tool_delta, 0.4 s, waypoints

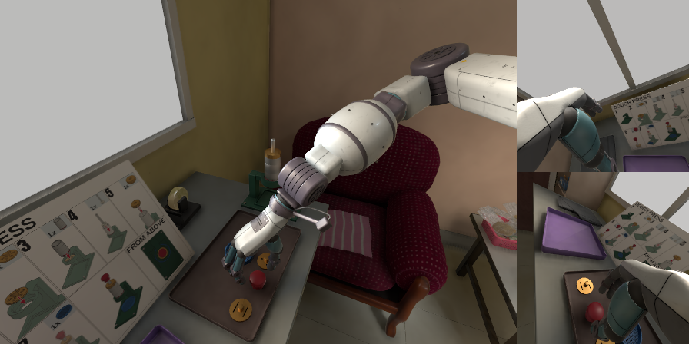R -11 520 378, -1 100 0, -94 -1 -33, 58, tips 21 19 153, 34 97 154, 9 97 154. L -277 80 94, 0 100 0, 99 0 -14, 119, tips 22 14 152, 30 -130 154, 6 -130 154. Camera 584, -1 53 85, 100 1 0

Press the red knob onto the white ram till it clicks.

R500499502500500500500t500500500i500500500m500500501 L500500500
